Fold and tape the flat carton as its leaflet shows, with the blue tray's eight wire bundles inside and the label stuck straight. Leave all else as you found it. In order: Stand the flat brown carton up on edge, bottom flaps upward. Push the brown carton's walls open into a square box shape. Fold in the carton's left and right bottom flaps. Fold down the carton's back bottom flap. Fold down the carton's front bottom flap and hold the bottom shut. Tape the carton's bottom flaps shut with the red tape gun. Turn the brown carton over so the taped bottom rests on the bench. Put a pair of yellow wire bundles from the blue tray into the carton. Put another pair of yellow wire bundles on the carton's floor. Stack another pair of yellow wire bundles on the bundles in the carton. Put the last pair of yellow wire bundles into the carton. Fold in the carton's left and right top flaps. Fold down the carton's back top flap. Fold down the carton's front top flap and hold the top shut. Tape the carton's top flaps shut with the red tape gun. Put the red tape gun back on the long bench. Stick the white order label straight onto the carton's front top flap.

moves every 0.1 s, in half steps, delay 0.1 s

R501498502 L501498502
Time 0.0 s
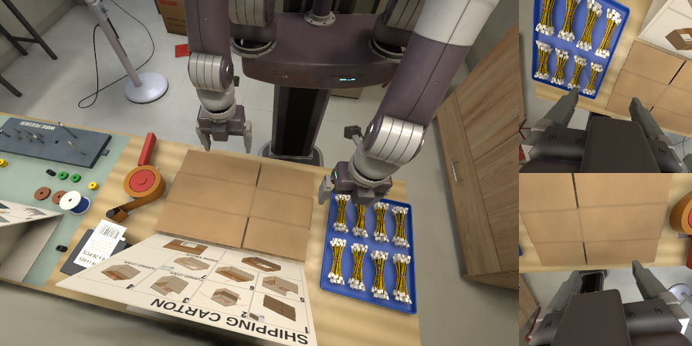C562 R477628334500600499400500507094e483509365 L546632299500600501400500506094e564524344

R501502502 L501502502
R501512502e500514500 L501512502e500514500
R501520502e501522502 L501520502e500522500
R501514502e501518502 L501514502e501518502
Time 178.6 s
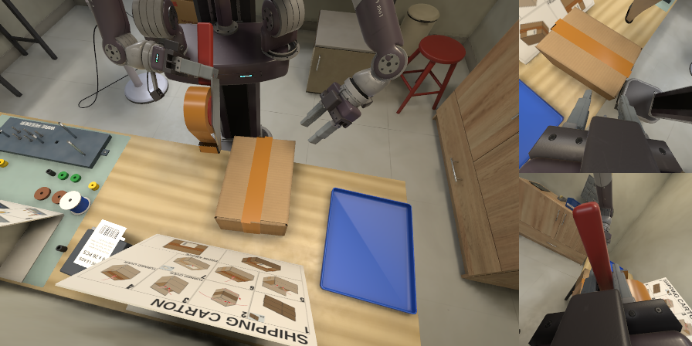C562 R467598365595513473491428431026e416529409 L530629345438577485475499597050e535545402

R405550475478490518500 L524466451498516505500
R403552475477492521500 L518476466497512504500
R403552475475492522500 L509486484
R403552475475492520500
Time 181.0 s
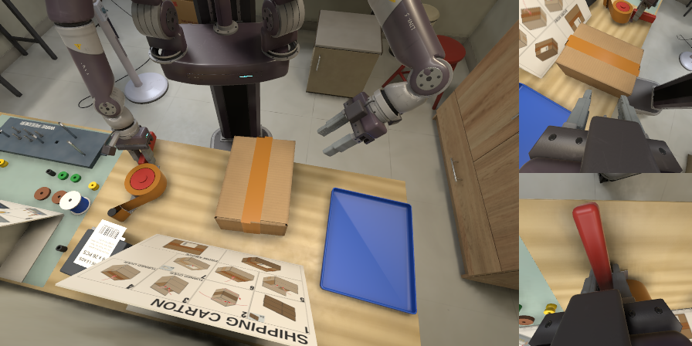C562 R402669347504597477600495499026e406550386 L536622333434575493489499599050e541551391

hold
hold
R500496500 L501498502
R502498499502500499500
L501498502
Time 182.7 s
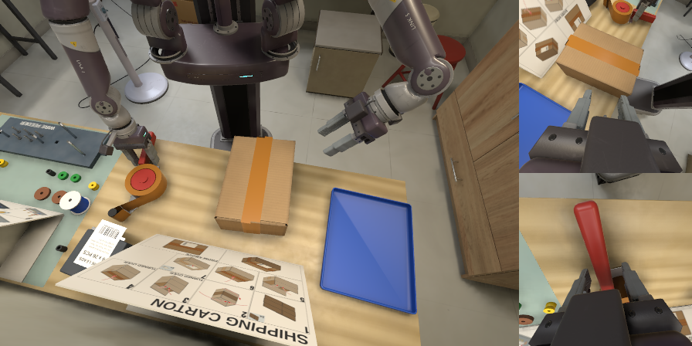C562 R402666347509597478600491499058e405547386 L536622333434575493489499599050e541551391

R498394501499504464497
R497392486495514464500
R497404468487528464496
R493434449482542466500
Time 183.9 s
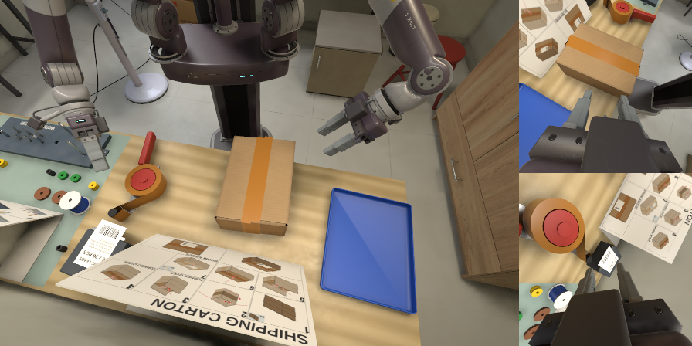C562 R397629317521561424548425454041e402538397 L536621333434575493489499599050e541551391

R477476435475560479496
R476478438475560479500
R476478442477560478497
R481480451481552481500
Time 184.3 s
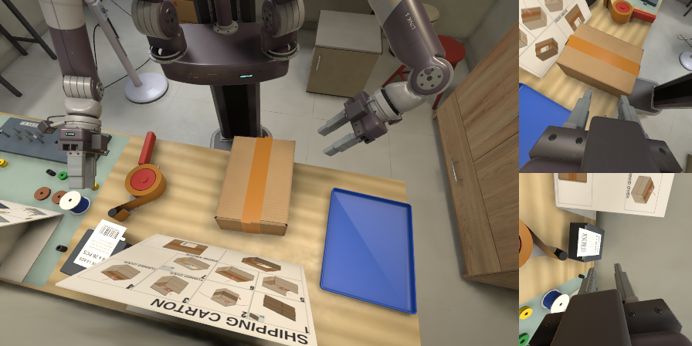C562 R392624303494545411512412455033e407543394 L536621333434575493489499599050e541551391

R484484461483544484500
R489492479491526491500
R495498496496510497500
hold
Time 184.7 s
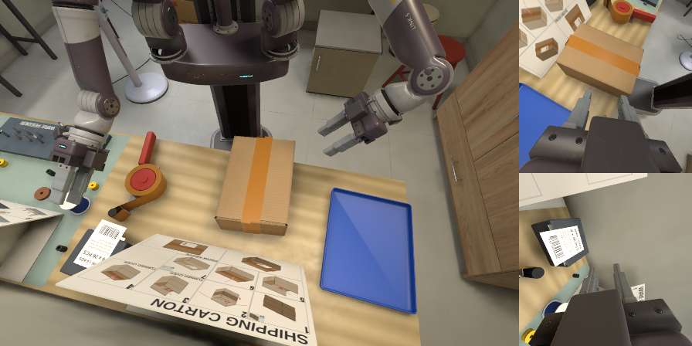C562 R389621294472537412489407465030e412547388 L536622333434575493489499599050e541551391

hold
hold
hold
R512524505502500499500
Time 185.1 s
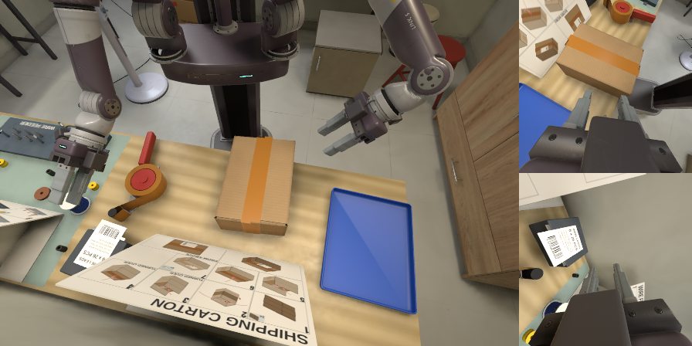C562 R389621294471537412488407465030e412547388 L536621333434575493489499599050e541551391

R524550507504500498500
R534570509504500498500
R541584510505500497500
R542590507506500499500
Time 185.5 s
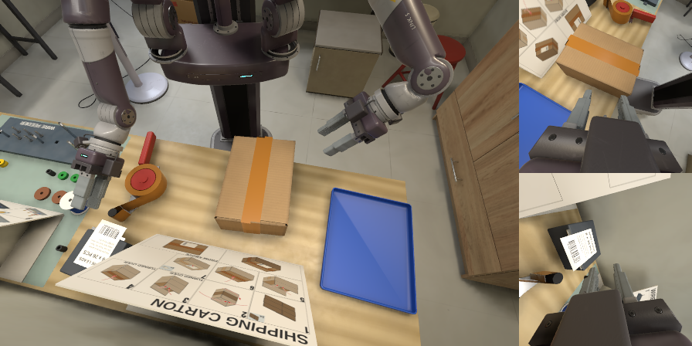C562 R395634295471539413487408463030e414552384 L536621333434575493489499599050e541551391

R535580502506500499500
R517556489
R500530475
R491514471
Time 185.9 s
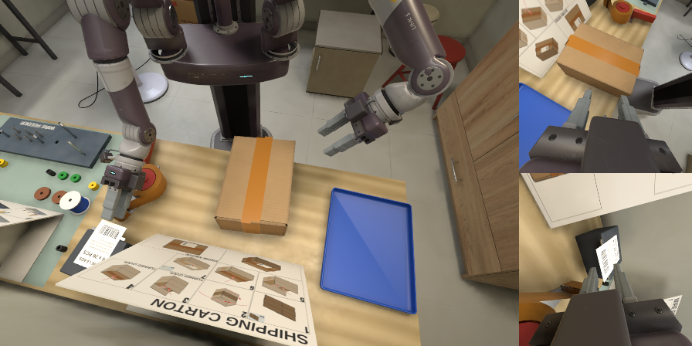C562 R401649293471543414486409460030e418563376 L536621333434575493489499599050e541551391

R489506474502500499482
R492498484
R498490496500500500487
R501486502
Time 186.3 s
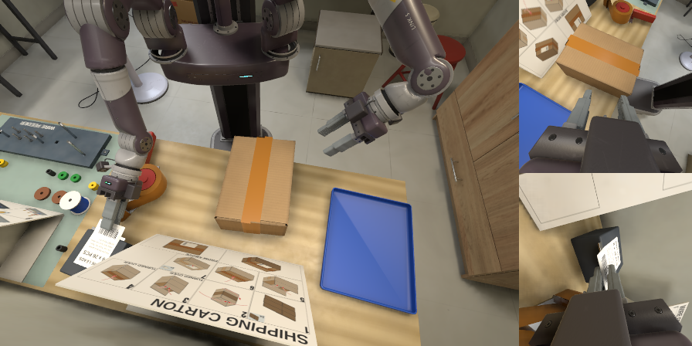C562 R399650288471543415486410459001e417566373 L536621333434575493489499599050e541551391

R501492506
R499490503
hold
hold
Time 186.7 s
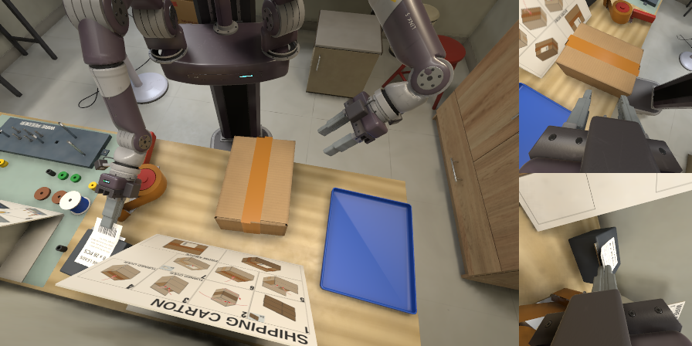C562 R399648288471543415486410459000e417565373 L536621333434575493489499599050e541551391

hold
hold
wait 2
R500498504
hold
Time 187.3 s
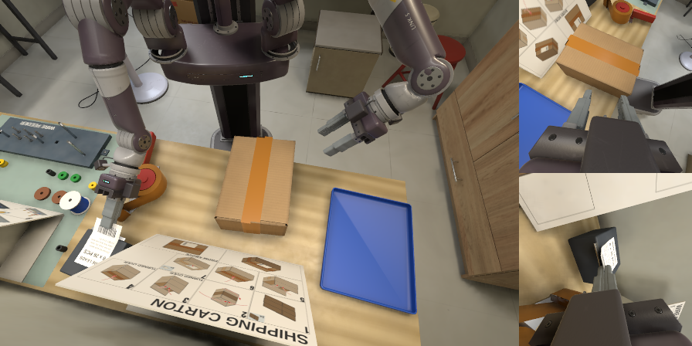C562 R399648288471543415486410459000e417565373 L536621333434575493489499599050e541551391

hold
hold
R498498501
R498496501
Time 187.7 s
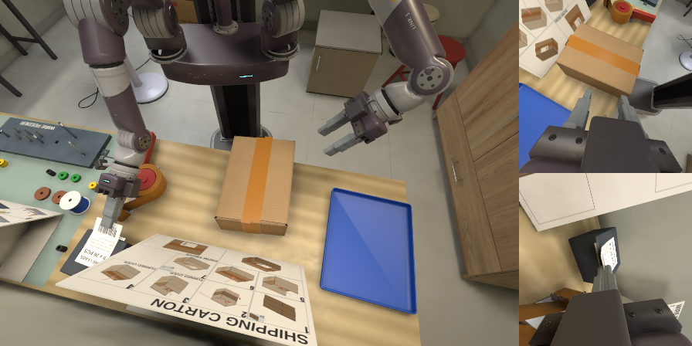C562 R399648289471543415486410459000e417565374 L536621333434575493489499599050e541551391

R500482504
R500464509
R502438512
R506420511
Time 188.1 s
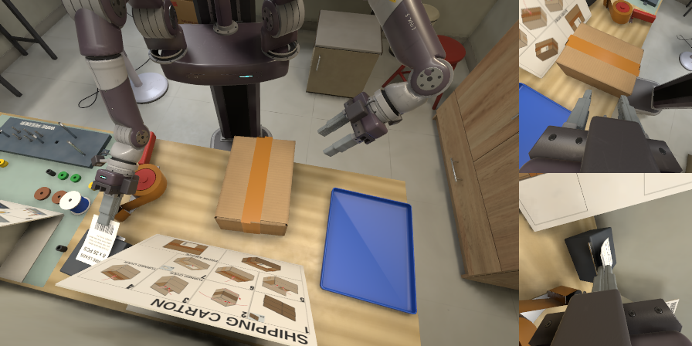C562 R400643290471543415486410459000e417562375 L536621333434575493489499599050e541551391

R518408513
R538406521500498500500
R568428530498496501500
R591458535498496501500
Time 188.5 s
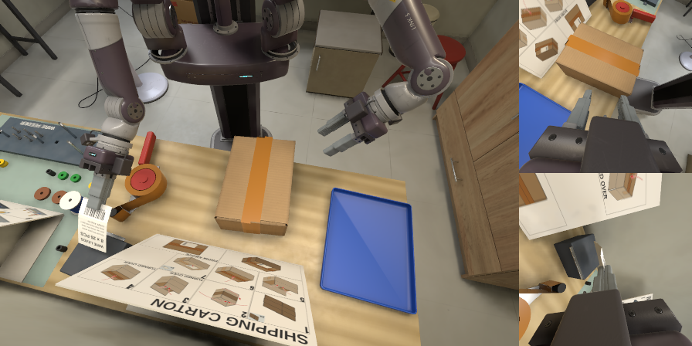C562 R406624294472543414486410459000e420548386 L536621333434575493489499599050e541551391

R604478538500496500500
R608490538500494500500
R610496541500494500500
R608496542498494501500
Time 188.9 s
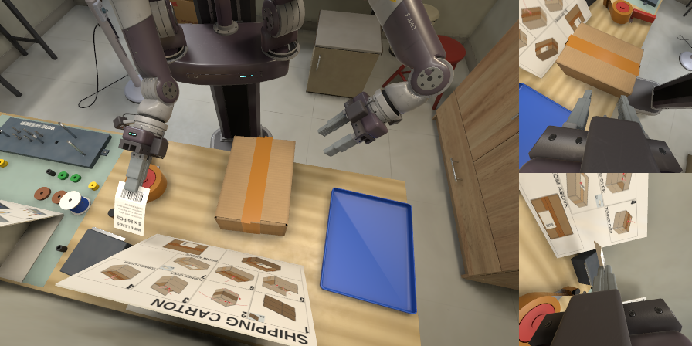C562 R429620302475543413488410459000e430542393 L536622333434575493489499599050e541551391

R610494541498494501500
R609496539500494500500
R610496541500494500500
R610496541500494500500
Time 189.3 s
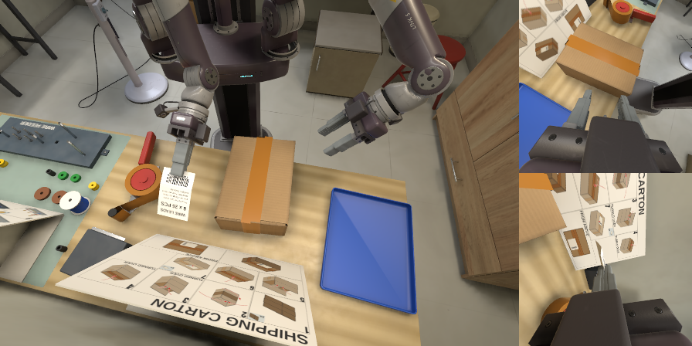C562 R453619311479542412490409459000e441541397 L536621333434575493489499599050e541551391

R610496541500494500500
R610496541498494501500
R608496542498494501500
R610496541499494498500
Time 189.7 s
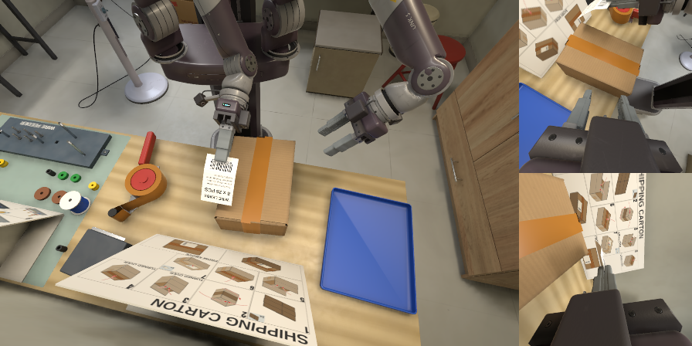C562 R478619320482541411492409459000e453542401 L536622333434575493489499599050e541551391

R607496540499494498500
R605496540500494500500
R586496534500494500500
R563498525
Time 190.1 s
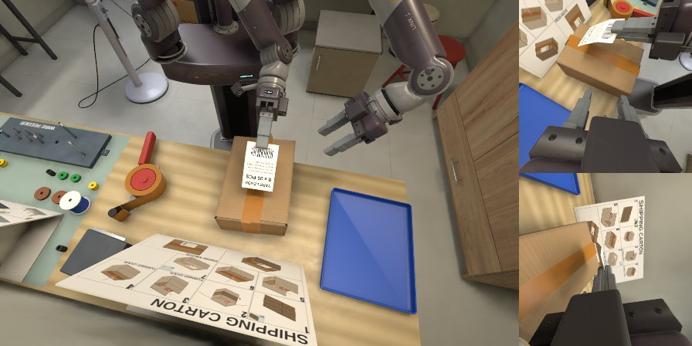C562 R501618329485542410493409459000e465547405 L536621333434575493489499599050e541551391

R533498514
R510498506
hold
R498498501
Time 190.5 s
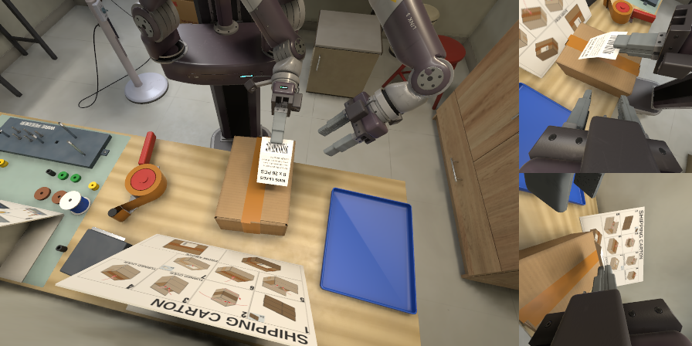C562 R507618331486542410494409459000e470549407 L536621333434575493489499599050e541551391

hold
hold
R501520502
R505542504
R506552503
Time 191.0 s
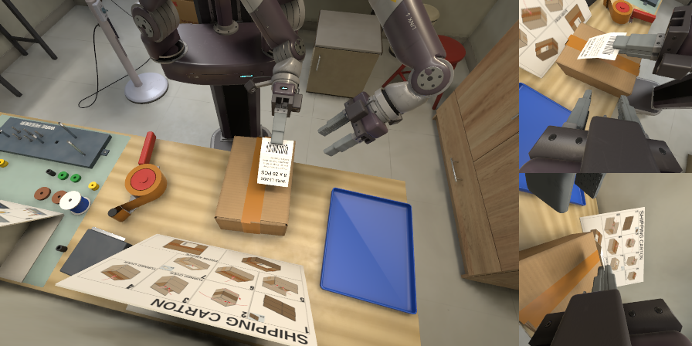C562 R508620331486542410494409459000e470550407 L536621333434575493489499599050e541551391

R505552504
R500546504497498499500
R499538503
R499534503498500501500
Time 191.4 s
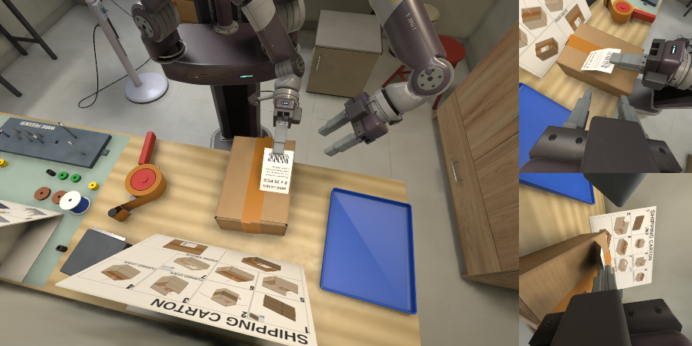C562 R509631331486541410494409460000e475557405 L536622333434575493489499599050e541551391

R498530501498500501500
R498524501496498500500
R497518504493498499500
R497508504
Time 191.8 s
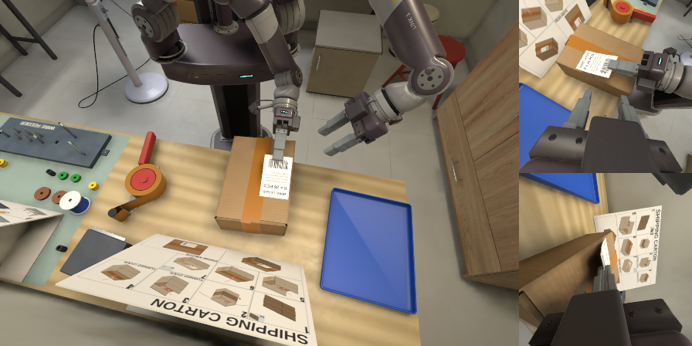C562 R509638331486539409494408462000e478563404 L536622333434575493489499599050e541551391

R498502501498500501500
R498498501
hold
hold
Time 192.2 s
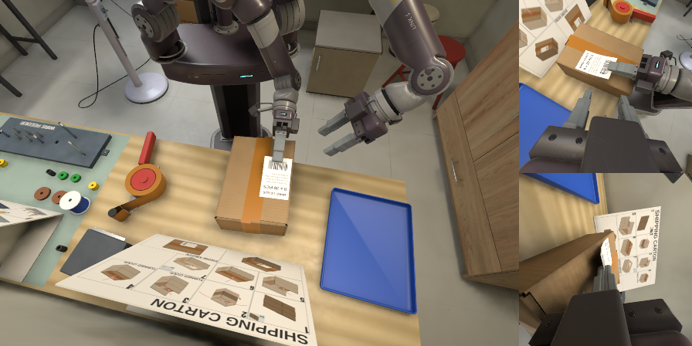C562 R509639331486537408495407464000e479565404 L536621333434575493489499599050e541551391

hold
R498496501500500500516
R497494504
R500492513
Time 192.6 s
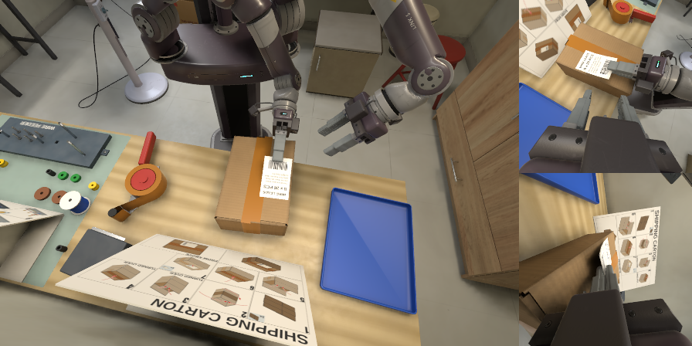C562 R509639331486537408495407464016e479565404 L536621333434575493489499599050e541551391

R501492527499500498504
R495484541
R480474551500500500518 L494500501500500500504
R446466547 L469512494499504498500
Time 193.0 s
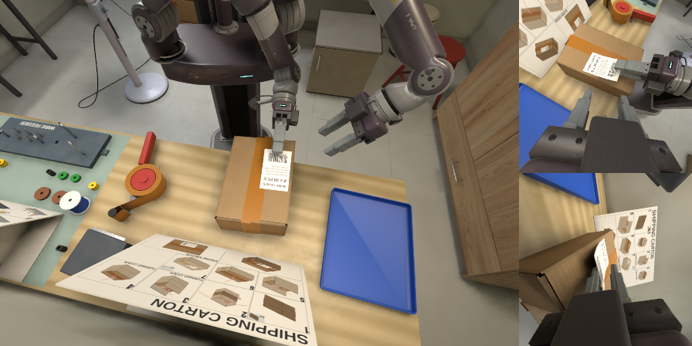C562 R508637338487537408494407464034e478562407 L536622333434575493489499599050e541551391

R412460535500502500518 L442526485499510494509
R395460528e437442518 L419538475500514491500
R394462527500502500510e433448519 L405546471501516488506
R413468524e443458517 L401548471501518488500
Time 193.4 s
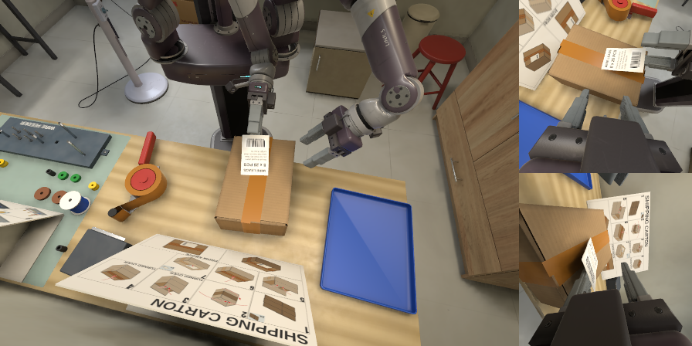C562 R490629346487537408494407464066e468550412 L523629329437578499498499600065e536553387

R437474518e459468513 L407550474499518489500
R465486512e479482507 L439554483498510492500
Re494494501 L473554492498504496500
L493538499
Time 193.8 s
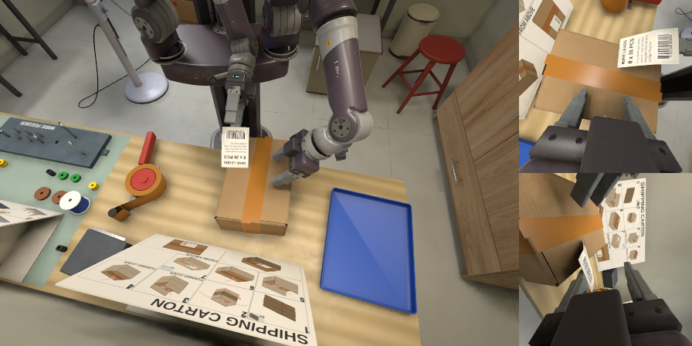C562 R479625349487537408494407464066e459543415 L507641324444582506508498600065e526558380

L498524501
hold
R496498502 L499502503
hold
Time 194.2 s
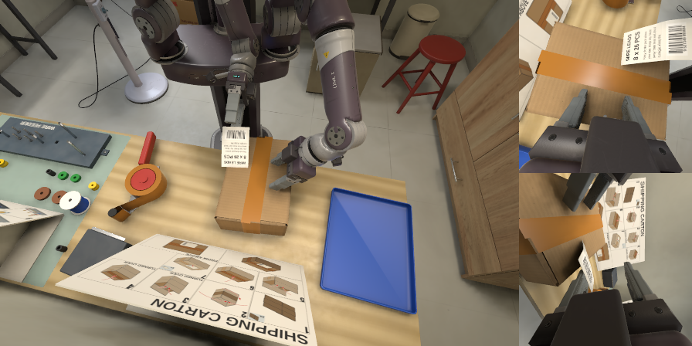C562 R479625349486537408494407464066e459543415 L506645324443582505508499600065e526562378

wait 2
L498490501500500500475
L498480501500500500460
L499482503500500500460
L499494503500500500482
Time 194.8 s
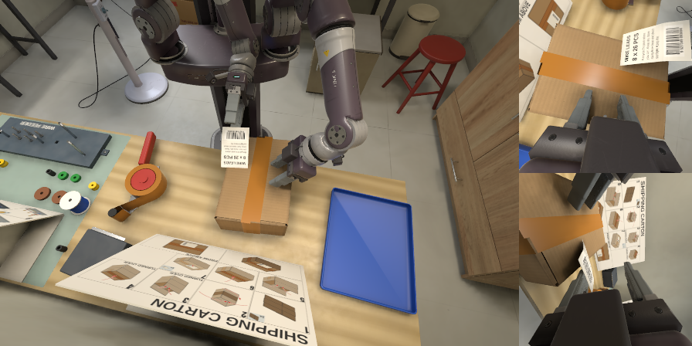C562 R479625349486537408494407464066e459543415 L506643323443582505508499600032e526561379

L499506503
L498512501
L498512501
L498508501
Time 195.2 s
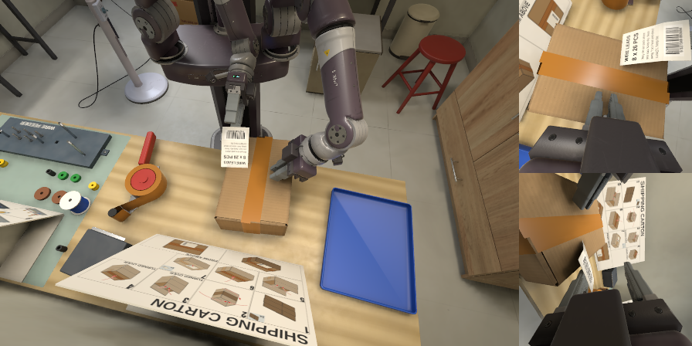C562 R479625349486537408494407464066e459543415 L506644324443582506508499600014e526561378

L499504503
hold
hold
L499478503500500500512
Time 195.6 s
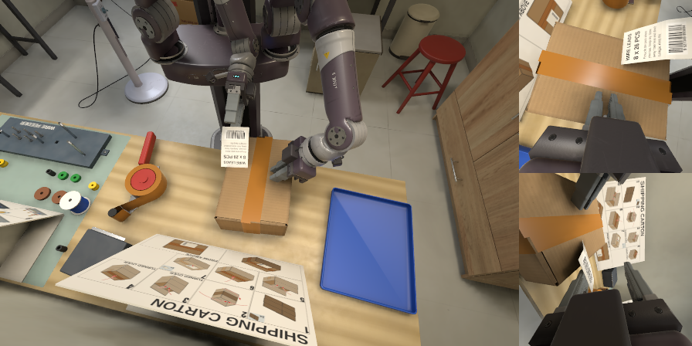C562 R479625349486537408494407464066e459543415 L506645323443582505508499600014e526562378

L505452502500500500531
L524432499
L543424495502500499516
L554426492
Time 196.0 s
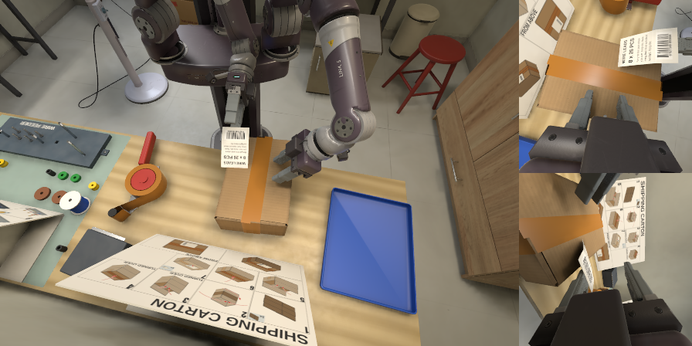C562 R479625349486537408494407464066e459543415 L509636323443582505508499600045e527558380

L559434491500500500508
L551448493
L535460497
L515478499
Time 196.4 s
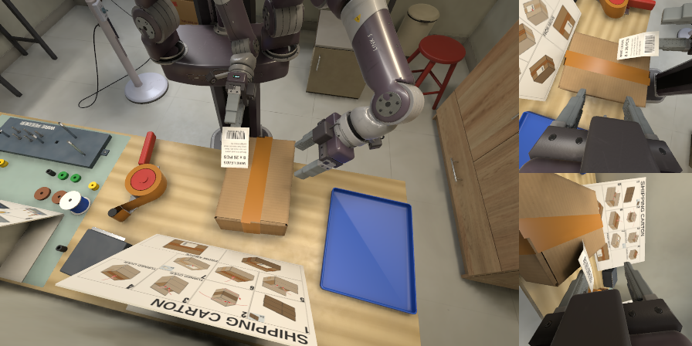C562 R479625349486537408494407464066e459543415 L521622321443582505508499600070e533555381

hold
hold
hold
hold
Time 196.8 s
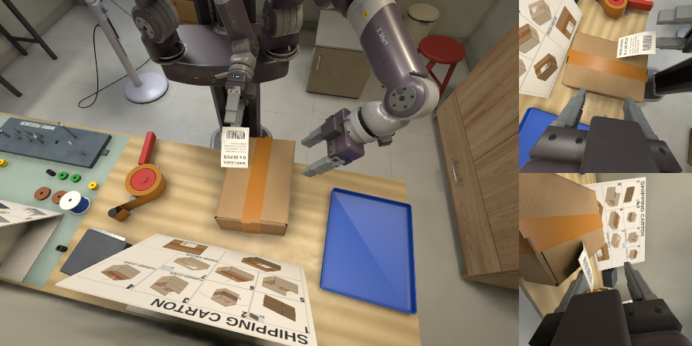C562 R479625349486537408494407464066e459543415 L524620321443582505508499600070e534555380

hold
L496498502
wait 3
R497502504500500500490
R498508505500500500473
R499512507
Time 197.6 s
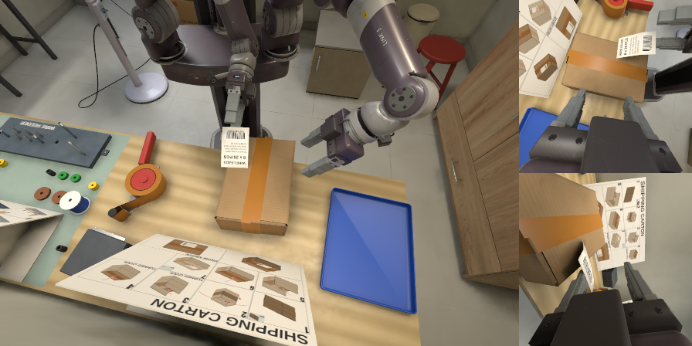C562 R479625349486537408494407464056e459543415 L523620321443582505508499600070e534555380

R499514507500500500481
R498516510
R498518510500498500487
R500518509
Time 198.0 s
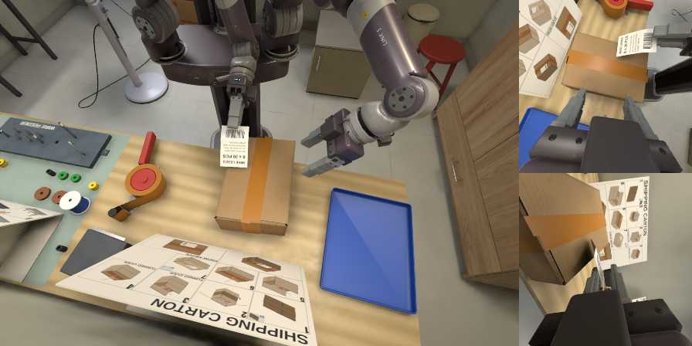C562 R479629350486537408494407464020e461545415 L523620321443582505508499600070e534555380

R499514507500500500495
R498510505
R498506505
hold
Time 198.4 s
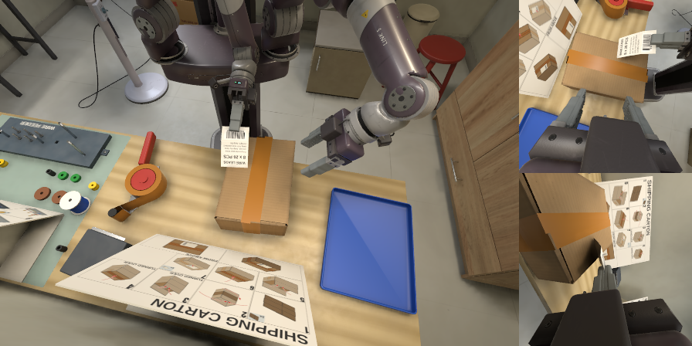C562 R479632351486537408495407464000e464548415 L523620321443582505508499600070e534555380

hold
hold
R498494501 L496500500500500500471
R497476499 L491506491
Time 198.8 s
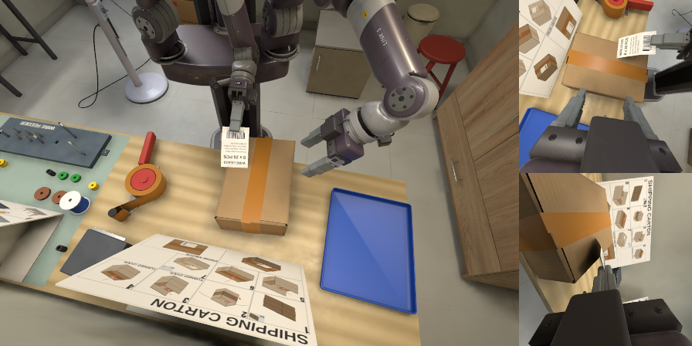C562 R479632352486537408495407464000e464548415 L523620321443582505508499600070e534555380

R498458496 L487512480499502498460
R510452488500502500500 L484514474499502498474
R521456480500504500500 L485514476
R539472470501506502500 L492508489
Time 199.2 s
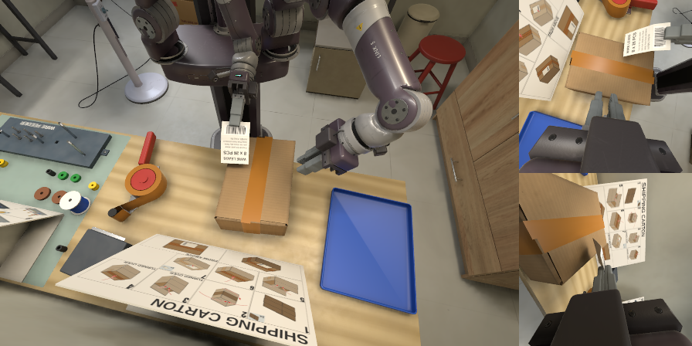C562 R481624350486537408495407463000e460543416 L521623316444582506509499600014e533558377

R553492463503506501500
R561502461503506501500
R563504460504508503500 L498498501
R560504459504508503500
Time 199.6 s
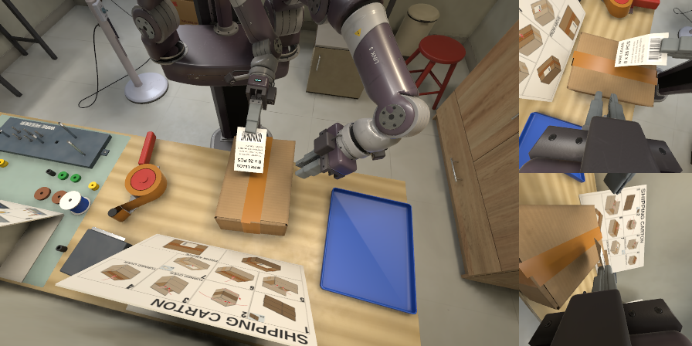C562 R493622341480539410494408461000e465545412 L520624315443582506509499600014e533560375

R558506460503506501500
R550504467501504502500
R541502474501502502500
R522502486
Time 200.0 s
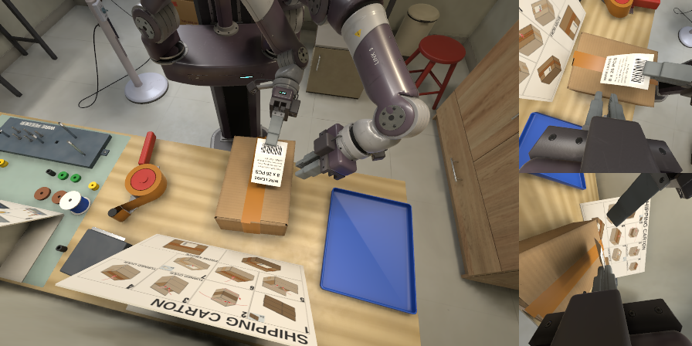C562 R505623333475541412494409459000e473553407 L520624315443582506509499600014e533560375

hold
R499498503499500498500
hold
hold
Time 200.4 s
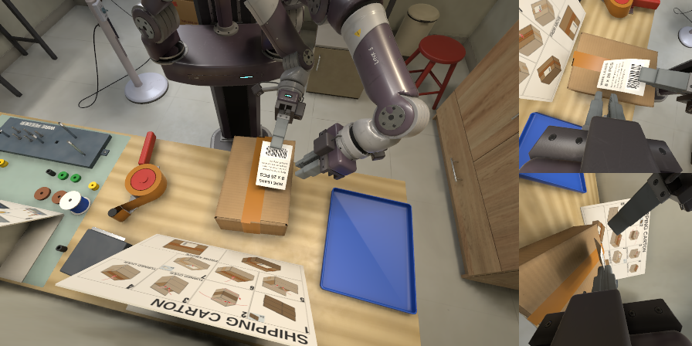C562 R507624332475541412493409459000e475556406 L520624315443582506509499600014e533560375

R498516488499498498500
R497532477498496496500
R499538485498496496500
R501536502499496498500 L495500503
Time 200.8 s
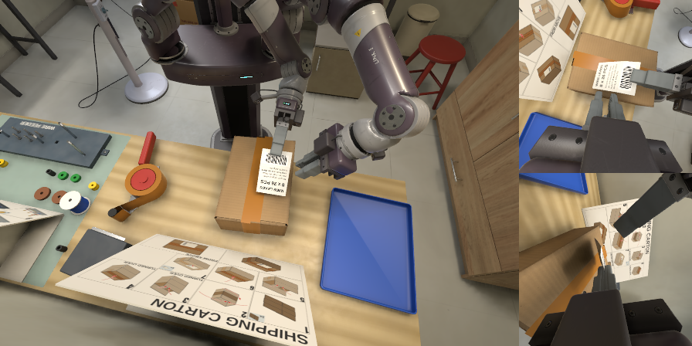C562 R507628328477541412492409460000e476558404 L520624315443582506509499600014e533560375

R500532513497498499500 L481520503
R500526518 L466542500
R501522515498500501500 L461548498500498500500
R499520512498500501500 L463544499
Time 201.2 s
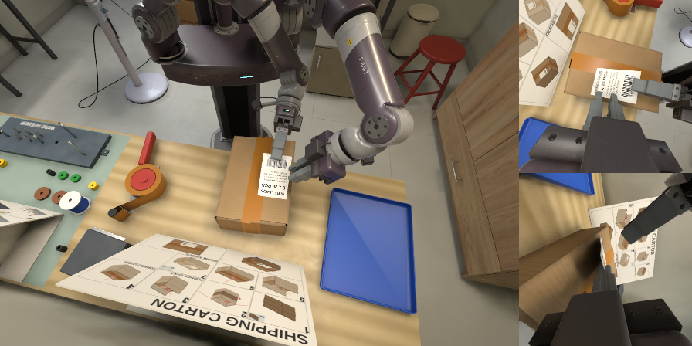C562 R508635331478540411492408461000e478563403 L516630314443582506509499600014e531561375

R499518512497500499500 L478524501
R499518512
R500510509 L499498503
hold
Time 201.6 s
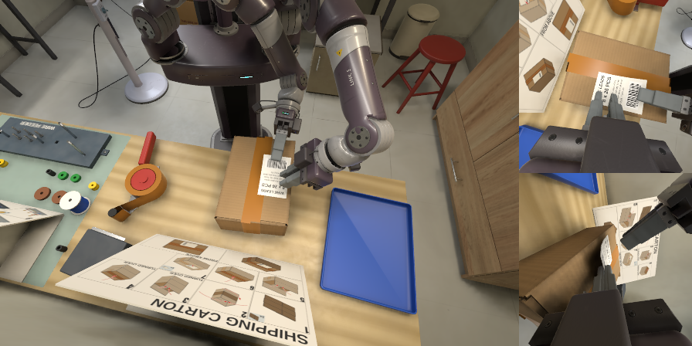C562 R508640333478539410493408462000e480566404 L512635314443582506508499600014e529563374

hold
hold
hold
L480516504
L462534505
